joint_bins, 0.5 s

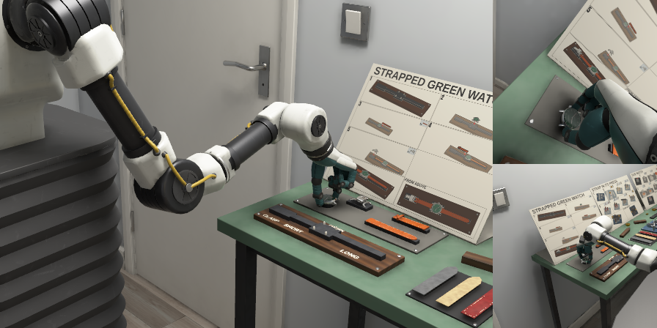R joints 19 12 87 8 -69 6, 549 -321 23, 0 0 -100, 99 -12 0, 21, tips 15 21 124, 15 69 125, 7 43 71, -10 40 63, -21 39 57. Torso joints 415. Base. Camera -595 -1066 631, 71 61 -37, 66 -75 2

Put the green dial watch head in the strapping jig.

118 138 159 127 106 149 16 128 128 128 128 128 128 128 128 124 128 129 124 127 128 126 128 128 128 128
